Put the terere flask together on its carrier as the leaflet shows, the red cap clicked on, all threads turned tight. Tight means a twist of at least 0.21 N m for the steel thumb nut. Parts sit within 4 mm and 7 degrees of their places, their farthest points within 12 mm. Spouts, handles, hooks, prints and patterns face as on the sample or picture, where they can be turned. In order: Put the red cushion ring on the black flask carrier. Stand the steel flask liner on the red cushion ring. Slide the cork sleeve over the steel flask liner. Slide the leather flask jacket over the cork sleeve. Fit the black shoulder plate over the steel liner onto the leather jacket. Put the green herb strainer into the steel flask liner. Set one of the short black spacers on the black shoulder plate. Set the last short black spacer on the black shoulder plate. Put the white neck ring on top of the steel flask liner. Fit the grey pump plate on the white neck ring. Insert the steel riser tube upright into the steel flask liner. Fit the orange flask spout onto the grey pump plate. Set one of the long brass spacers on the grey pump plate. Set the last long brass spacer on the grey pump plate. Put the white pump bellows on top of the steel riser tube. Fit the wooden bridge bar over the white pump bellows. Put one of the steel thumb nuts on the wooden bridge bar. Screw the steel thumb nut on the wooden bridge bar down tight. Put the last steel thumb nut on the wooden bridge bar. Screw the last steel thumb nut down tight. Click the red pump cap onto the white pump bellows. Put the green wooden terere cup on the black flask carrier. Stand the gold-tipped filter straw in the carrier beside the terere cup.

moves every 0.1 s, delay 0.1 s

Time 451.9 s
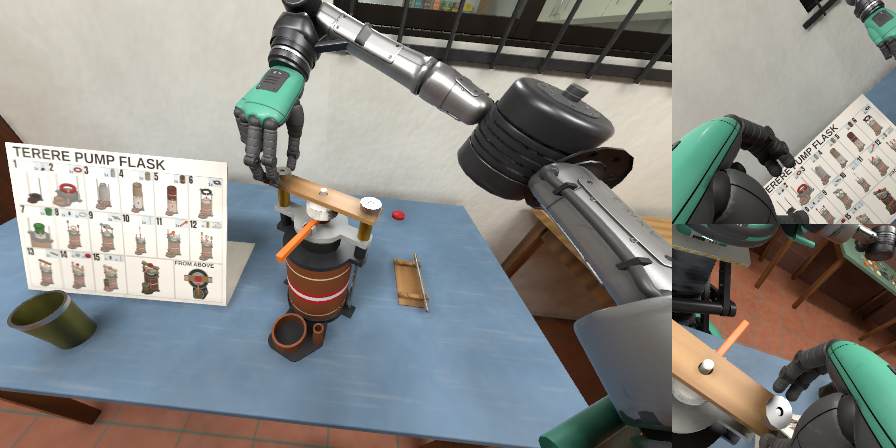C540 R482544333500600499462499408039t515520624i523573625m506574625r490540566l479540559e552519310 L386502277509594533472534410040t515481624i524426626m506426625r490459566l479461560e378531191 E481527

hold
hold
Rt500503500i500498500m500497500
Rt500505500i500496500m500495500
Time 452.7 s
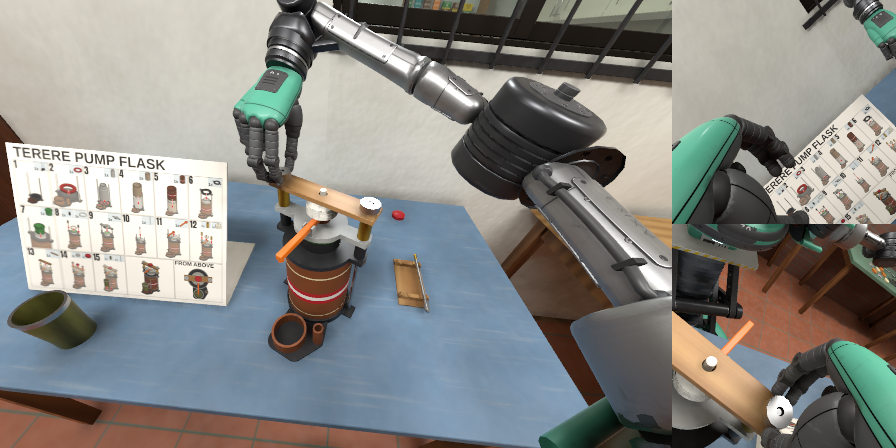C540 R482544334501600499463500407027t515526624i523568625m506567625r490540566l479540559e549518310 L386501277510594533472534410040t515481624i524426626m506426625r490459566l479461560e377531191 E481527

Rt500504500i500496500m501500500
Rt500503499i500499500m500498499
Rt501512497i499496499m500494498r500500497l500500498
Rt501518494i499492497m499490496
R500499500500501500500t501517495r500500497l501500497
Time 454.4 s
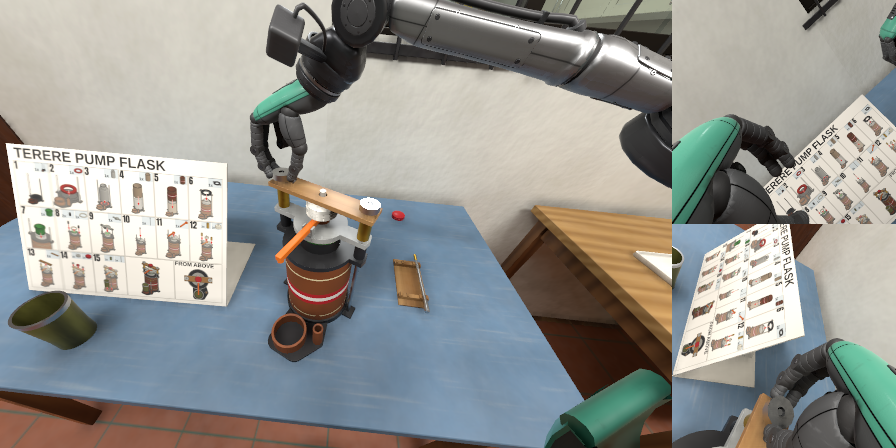C540 R482545333501600499416501555021t515529624i523565625m506565625r490541557l478542551e584508300 L386502277510594533472534410040t515481624i524426626m506426625r490459566l479461560e377531191 E481527

R499499499500555500500r500502499
R499499499501555499500e462466492
R499499499501555499500
R499499499500555499500e448476494
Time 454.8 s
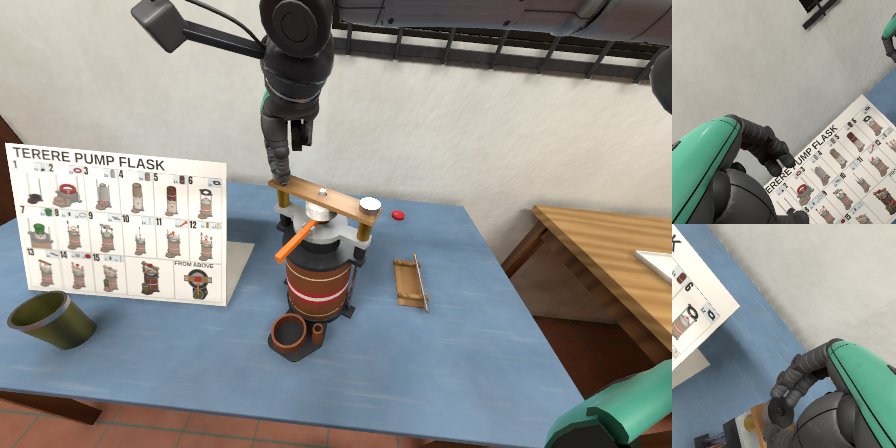C540 R482545333500600499480500598021t514529624i523565625m506565625r490543556l478542551e575495296 L386502277509594533472534410040t515481624i524426626m506426625r490459566l479461560e377531191 E481527

R499499499500555499500
R499499500500555499500e445490495
R499499500500555499500
R499499499500553499500
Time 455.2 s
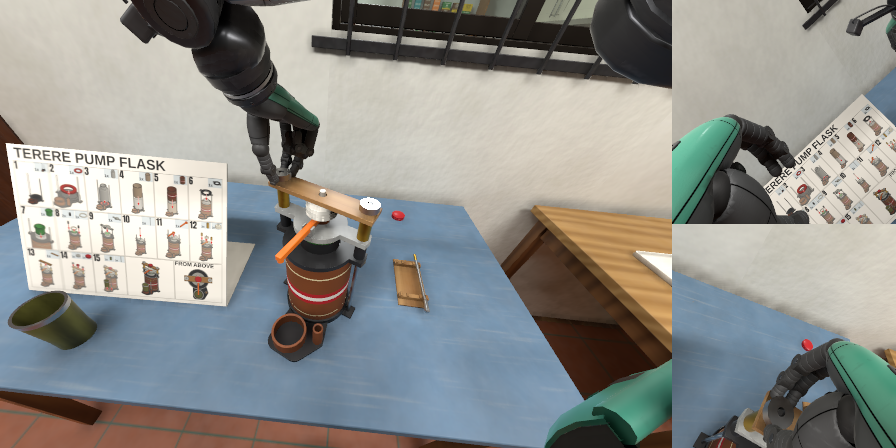C540 R482545333499600500555500583021t514529624i523565625m506565625r490543556l478542551e554488294 L386502277509594533472534410040t515481624i524426626m506426625r490459566l479461560e377531191 E481527

R499499499500544499500e460507498
R499499499500532499500
R499499499500518499500
hold
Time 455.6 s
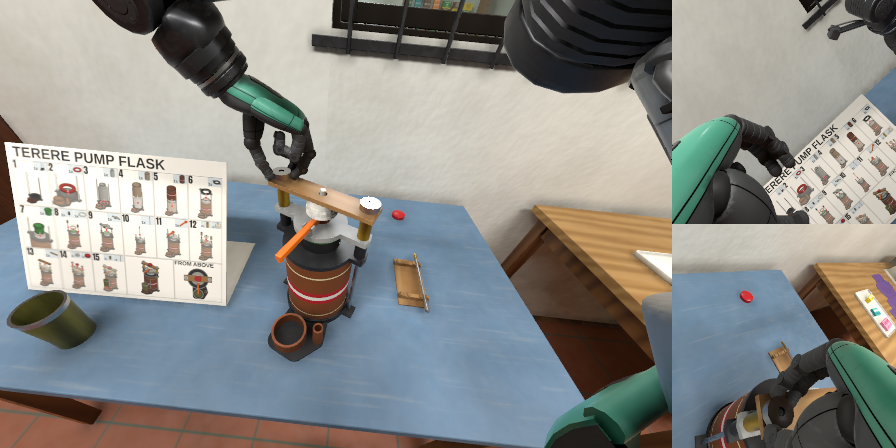C540 R482544333500600501591499540021t515529624i523565625m506565625r490543556l478542551e539490293 L386501277509594532472534410040t515481624i524426626m506426625r490459566l479461560e377531191 E481527

hold
R500499500t503515496i499493498m500491497
R500499500500498500500t501505499i500497500m500497499
R500499500500494500500t500499500i500501500m500501500
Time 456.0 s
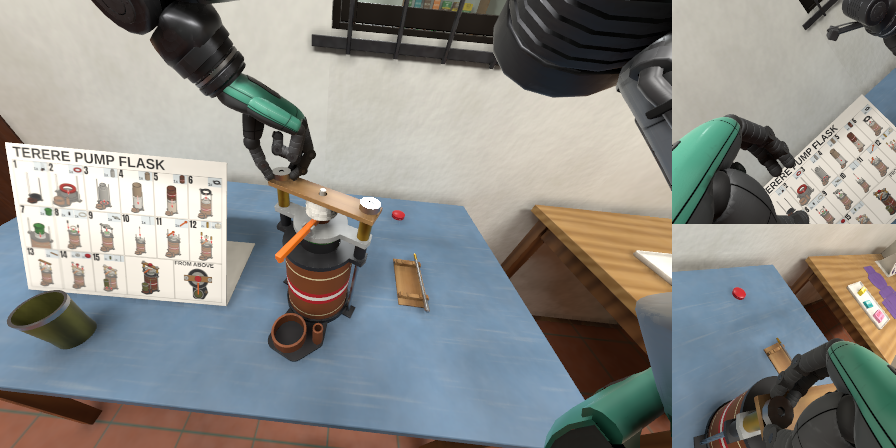C540 R482544333501600501592499538022t515529624i523565625m506565625r490543556l478542551e537490294 L386501277509594533472534410040t515481624i524426626m506426625r490459566l479461560e377531191 E481527

R500499500500487500500t500499500i500501500m500501500
R500499500500475500500t500498500i500502500m500502500
R500498499500464500500t500498500i500502500m500502500e528491499
R500498499500456500500t499494500i500506500m500506500r500499501l500499501
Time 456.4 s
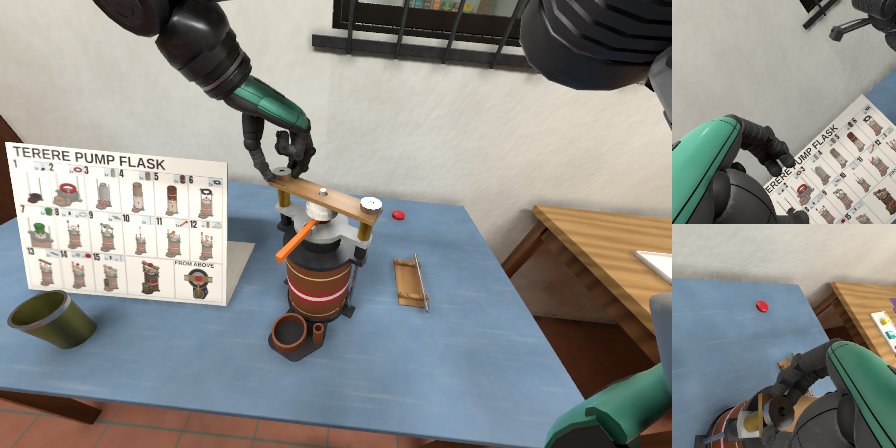C540 R482544333500600501579499562027t515526624i524567625m506568626r490543556l478542551e542489294 L386502277510594533472534410040t515481624i524426626m506426625r490459566l479461560e378531191 E481527

R500498498500452500500t500494500r500499502e543497501
R501499498500450500500r500498506l501498505
R501499499500449500500r500499504l501499503e549510504
R501500500500449500500r500499506l501499506
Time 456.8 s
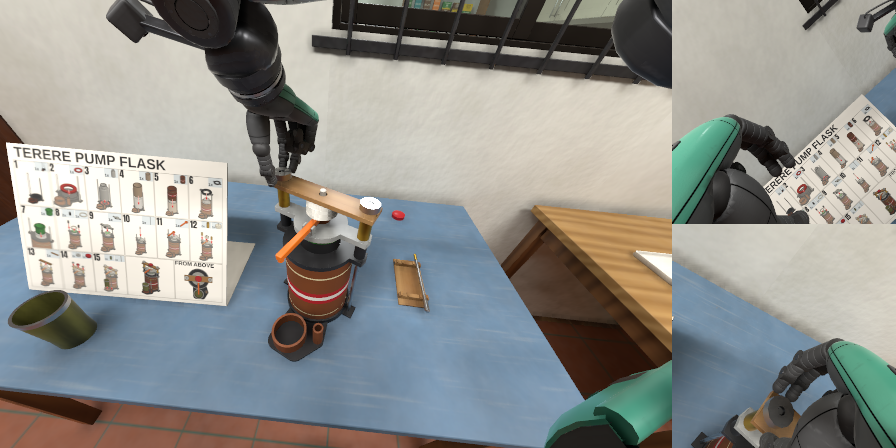C540 R482544333501600500520500598038t515521624i524573625m506573626r490541560l478540554e559488294 L386502277510594533472534410040t515481624i524426626m506426625r490459566l479461560e378531191 E481527

R501500500499450500500r500499505e545521505
R502500500499450500500m501500500l500499504
R502499501500449501500
R502501501500449501500r500500501e525530507
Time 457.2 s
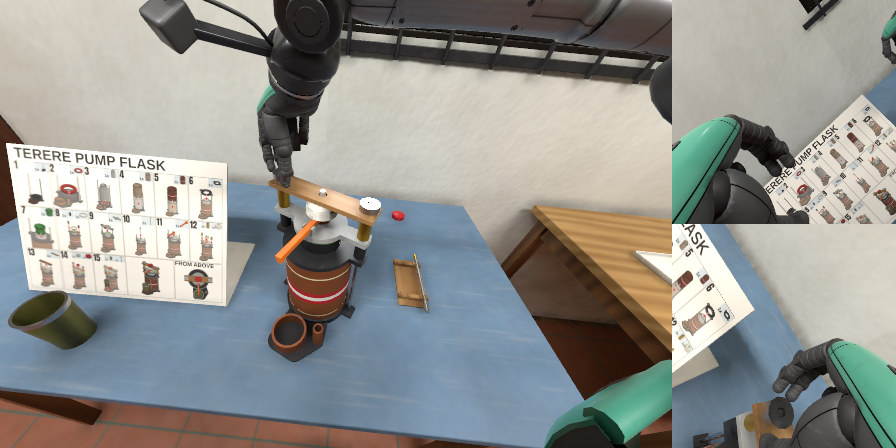C540 R482544333501600500449501586038t515520624i524573625m506573626r490540565l479539559e577497297 L386502277510594533472534410040t515481624i524426626m506426625r490459566l479461560e377531191 E481527

R501501502499450500500
R500500502499450500500
R500500501499449500500
R500501501499449500500e484521515
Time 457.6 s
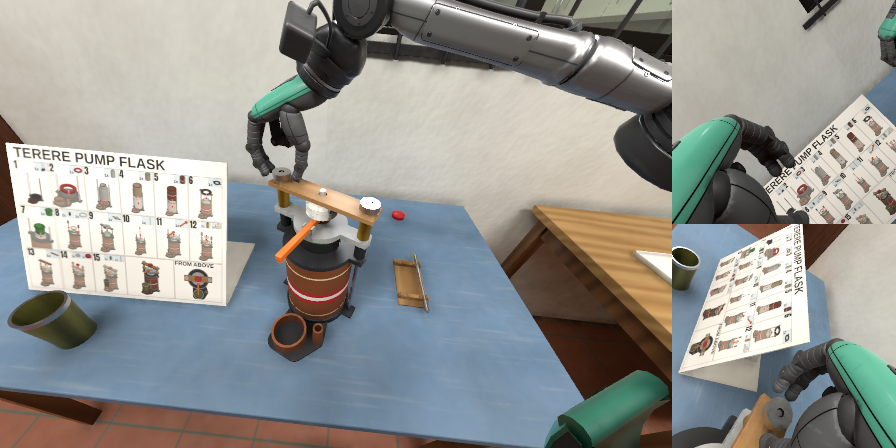C540 R482544333501600500404501529038t515520624i524573625m507573626r490540566l478539559e584509300 L386502277509594533472534410040t515481624i524426626m506426625r490459566l479461560e377531191 E481527

R500501501499449500500
R500500501500449501500
R499501501500449501500e459511514
R499501501500449500500
